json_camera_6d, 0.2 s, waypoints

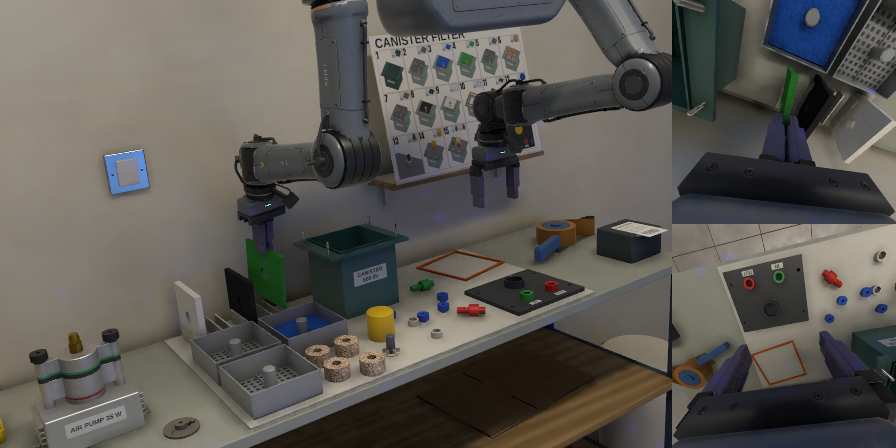R 367 -61 1614, 9 96 27, -85 22 -48, 94. L -160 50 1567, 2 91 41, -74 29 -61, 8. Base. Camera 651, -9 -96 -27
{"right": {"position": [0.367, -0.061, 1.614], "rotation": [0.515, 0.186, -0.837, -0.852, 0.219, -0.476], "gripper": 0.094}, "left": {"position": [-0.160, 0.050, 1.567], "rotation": [0.677, 0.288, -0.678, -0.736, 0.290, -0.612], "gripper": 0.008}, "base": [0.000, 0.000, 0.000]}

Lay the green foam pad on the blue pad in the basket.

{"right": {"position": [0.367, -0.061, 1.614], "rotation": [0.515, 0.187, -0.837, -0.852, 0.219, -0.476], "gripper": 0.094}, "left": {"position": [-0.145, 0.054, 1.547], "rotation": [0.805, 0.366, -0.467, -0.591, 0.411, -0.694], "gripper": 0.007}, "base": [0.000, 0.000, 0.000]}
